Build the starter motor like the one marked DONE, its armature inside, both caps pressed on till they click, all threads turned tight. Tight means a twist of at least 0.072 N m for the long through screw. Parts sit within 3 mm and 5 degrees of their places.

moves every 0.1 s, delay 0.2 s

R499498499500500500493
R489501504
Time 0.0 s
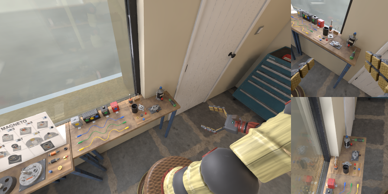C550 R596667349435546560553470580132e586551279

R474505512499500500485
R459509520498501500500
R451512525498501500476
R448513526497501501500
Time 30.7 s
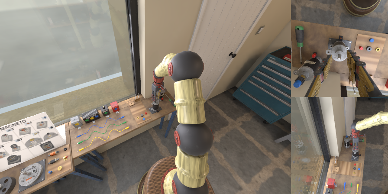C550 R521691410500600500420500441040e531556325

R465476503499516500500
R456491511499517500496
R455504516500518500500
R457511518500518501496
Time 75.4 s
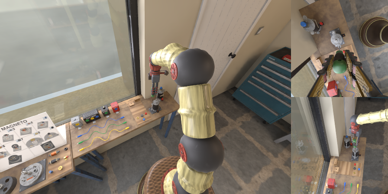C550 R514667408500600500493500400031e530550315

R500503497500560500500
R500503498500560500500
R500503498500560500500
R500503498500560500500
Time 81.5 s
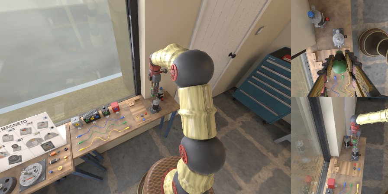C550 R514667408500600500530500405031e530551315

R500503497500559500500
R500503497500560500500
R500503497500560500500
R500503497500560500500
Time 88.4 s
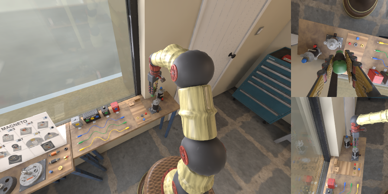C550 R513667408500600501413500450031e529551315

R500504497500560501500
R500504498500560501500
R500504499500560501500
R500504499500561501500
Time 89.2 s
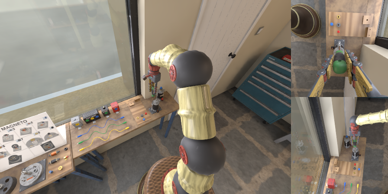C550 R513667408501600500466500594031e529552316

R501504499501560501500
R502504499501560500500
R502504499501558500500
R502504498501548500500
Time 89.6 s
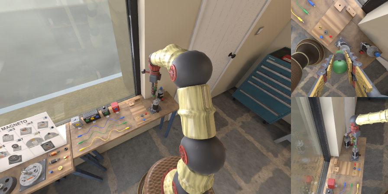C550 R513667409501600500550500587031e529552316

R502504498501535500500
R501504498501520500500
Re498500507
hold
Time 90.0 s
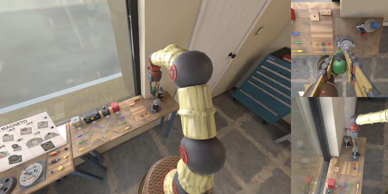C550 R513667409500600500591500542031e530552316

hold
R502495498
R502487498500498500500
R502486498500488500500
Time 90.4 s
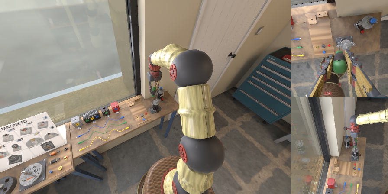C550 R513667409501600500592500539031e530551315

R501492498500475500500
R501497497500459500500
R502498496500447501500
R503498494500442501500
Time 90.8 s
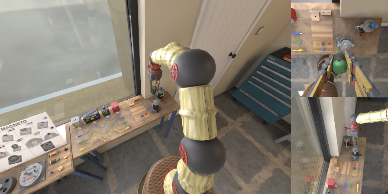C550 R514664408501600500579499561031e530550313

R505498493500441500500
R507498492500440500500
R509499491499440500500
R511498492499440500500
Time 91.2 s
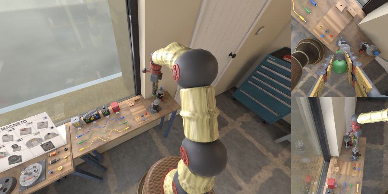C550 R515664406500600501507499600031e531548311

R513498493500440500500
R515499494500440500500
R516499496500440500500
R516498500499440500500
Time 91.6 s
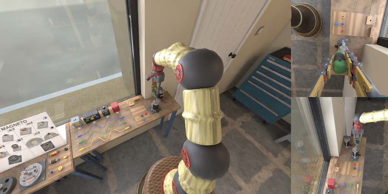C550 R519664403500600500427500569031e533547309

R516498502499440500500
R515498505500440500500
R514498508501440500500
R513498509500440500500
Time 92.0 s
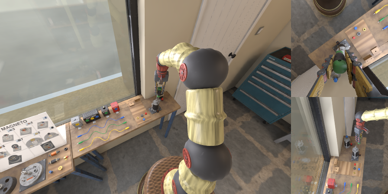C550 R526664403500600499401500488031e535548310

R510499510500440500500
R508499512500440500500
R506498513501440500500
R503498512501440500500
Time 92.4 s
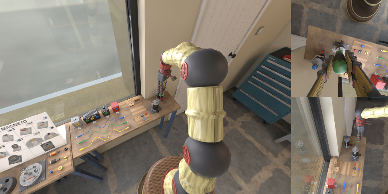C550 R530664408500600499446499416031e536550314

R501498511500440500500
R499498509500440500500
R498498508500440501500
R498498506501440501500
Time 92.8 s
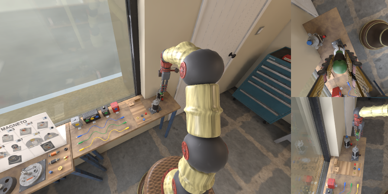C550 R532664413500600499531499405031e536552318

R499498504501442500500
R499498502500452500500
R500498501500465500500
R500499500500481500500
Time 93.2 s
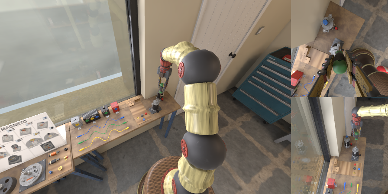C550 R531664416500600500592500460031e536553319

hold
hold
hold
hold
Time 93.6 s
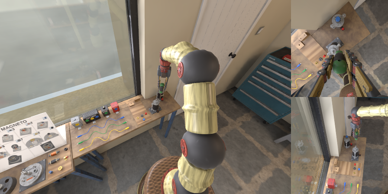C550 R531664416501600500599499483031e536553319

hold
hold
R500498498
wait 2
R500498499
hold
R500502499
R500506499
R500507499
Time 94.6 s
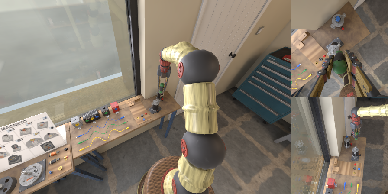C550 R530665416501600500599499483031e536554319

R500505499500502500500
R500504498500514500500
R501505498500528500500
R501505498500544500500
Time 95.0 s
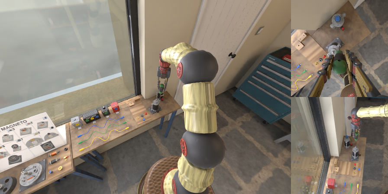C550 R530666417501600500597499475031e536554321

R501505498500555501500
R500505497500560500500
R500505497500561500500
R499505497500561500500
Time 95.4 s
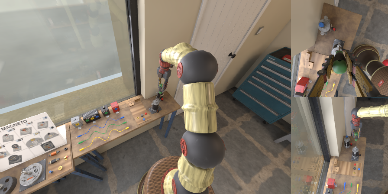C550 R530666417500600500556500417031e536554321

R500505497500561501500
R500505497500561500500
R500505497500561500500
R499505498500561500500
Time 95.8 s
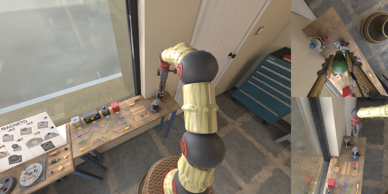C550 R530666416500600500471500404031e536554321

R500505498500561500500
R500505498500562500500
R500505498500562500500
R500505498500561500500
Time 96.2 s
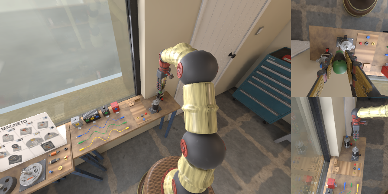C550 R530666417500600501407500462031e536554320

R500505499500561501500
R500505499500561501500
R500505499500561501500
R500505499500561501500
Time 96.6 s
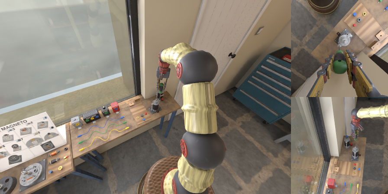C550 R529667417501600500412500548031e535554321

R500505499500561501500
R501505499501561501500
R501505498501561501500
R501505498501561501500
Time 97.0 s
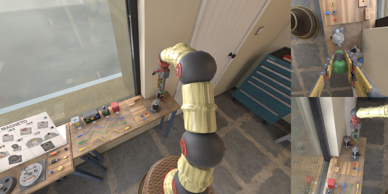C550 R529667417501600500482501598031e535555321

R501505498501561501500
R502505498501562500500
R502505498500560500500
R502505498500551500500
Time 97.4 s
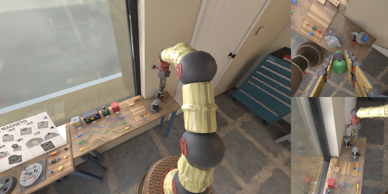C550 R530667417501600500565500576031e536555321

R501505498501539500500
R501505497501522500500
hold
hold
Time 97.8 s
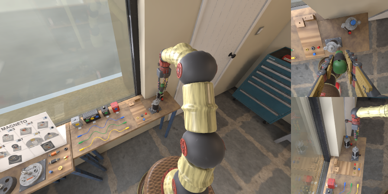C550 R530667417500600500596500530031e536555321

Re499501508
hold
hold
R501498498
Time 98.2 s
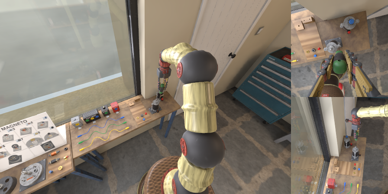C550 R530667417500600500596500529031e536554321

R501493498500499500500
R500491499500489500500
R500493499500475500500
R499497498500459500500
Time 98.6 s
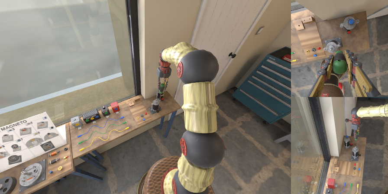C550 R530665417500600500594500535031e536554320

R499498498500447500500
R499498499500442500500
R499498499500441501500
R499498498500441501500
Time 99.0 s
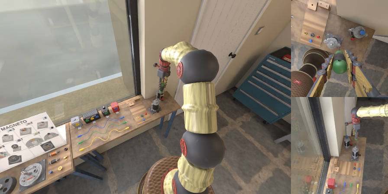C550 R530665417501600500549499587031e536553320

R500498498500441500500
R500498498500441500500
R499499498500441500500
R499499497500440500500
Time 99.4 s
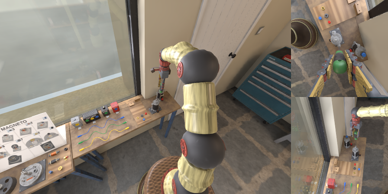C550 R529665416500600500465500594031e536553319

R500498497500440500500
R501498497500441500500
R501498497500441500500
R501498498500440500500
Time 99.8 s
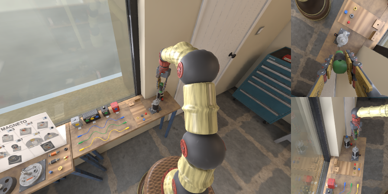C550 R529665416500600500406500533031e536553319

R501498498500440500500
R502499498500441500500
R502499498500441500500
R502498499500441500500
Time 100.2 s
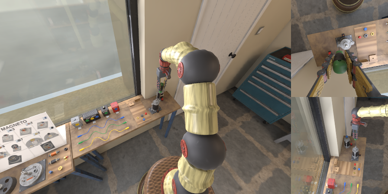C550 R530665415500600500414500449031e536553319

R502498499500440500500
R502498499500440500500
R502498499500443500500
R501498499500453500500
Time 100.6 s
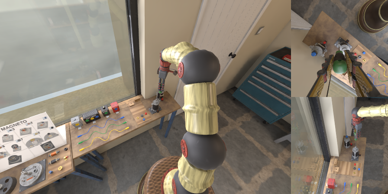C550 R530665415500600500484500401031e536553319

R500498499500465500500
R500498499500481500500
hold
hold
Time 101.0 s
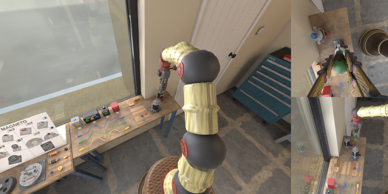C550 R530665415500600500536499407031e536553319

R501501500
R500504500
R500506500
R500505500501501500500
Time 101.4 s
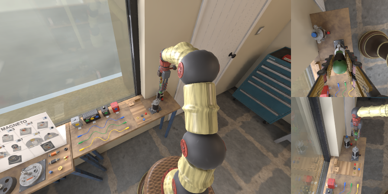C550 R531666416500600499536499407031e536554320

R500504499501511500500
R500505498501525500500
R500505498500541500500
R499505498500553500500
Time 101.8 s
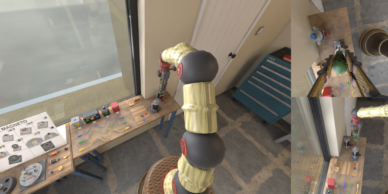C550 R530667417500600500520500402031e536554321

R499505498500559500500
R499505498501560500500
R499505498501560500500
R500505498500561500500
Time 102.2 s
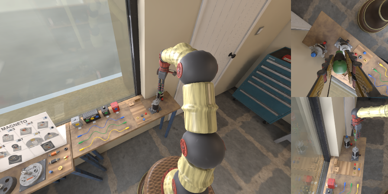C550 R530667416500600500443500418031e536554321

R500505498500561500500
R500505498500560501500
R500505498500560501500
R500505498500560501500
